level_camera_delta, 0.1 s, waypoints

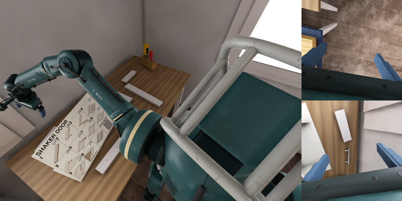R -588 588 436, -34 94 8, -91 -35 24, 110. L -58 500 -217, 0 100 0, 87 0 -50, 110. Base. Camera 1719, 2 75 66, 100 -2 0

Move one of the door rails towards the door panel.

R500500499500499500500 L500500500500500500500 B522459504
